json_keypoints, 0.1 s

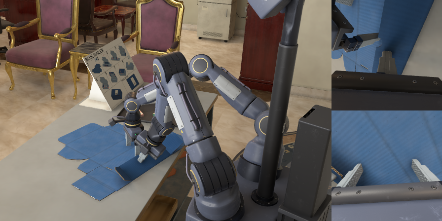R 583 -27 15, 0 1 -100, 86 -51 0, 110. L 485 30 38, 48 -1 -88, -87 -13 -48, 0. Base. Camera -439 1104 945, 54 -72 -44, -79 -61 2
{"right": {"points": [582.7, -28.4, 134.9, 527.2, 5.4, 14.8, 639.3, -60.3, 14.9]}, "left": {"points": [427.6, 31.6, 143.0, 476.8, 29.0, 33.1, 494.2, 31.6, 42.7]}, "base": [0.0, 0.0, 0.000]}

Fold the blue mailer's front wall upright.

{"right": {"points": [580.5, -29.1, 126.5, 524.0, 3.5, 6.6, 636.6, -61.4, 6.4]}, "left": {"points": [431.6, 34.1, 136.5, 480.4, 32.6, 26.4, 497.9, 35.4, 36.0]}, "base": [-0.1, 0.0, 0.000]}
